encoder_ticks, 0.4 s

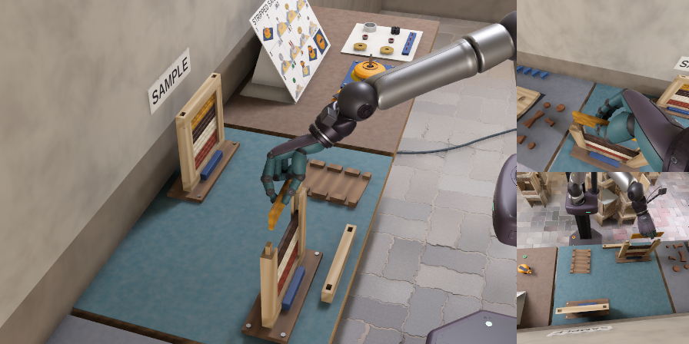R joints -46 29 -8 74 1 29 51, 563 458 1144, 0 54 -84, 100 0 0, 5, tips 15 36 124, 24 56 125, 7 56 125, -9 40 61, -20 38 54. Torso joints 668. Base. Camera 221 1467 1999, 29 -75 -60, -94 -34 -2
1530,2377,1958,2892,2062,2381,2626,5,15,36,124,24,56,125,7,56,125,-9,40,61,-20,38,54,668,0,0,2048

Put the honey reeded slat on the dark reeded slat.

1528,2386,1958,2908,2062,2354,2629,0,17,50,118,23,50,122,5,49,121,-10,40,61,-20,38,54,668,0,0,2048
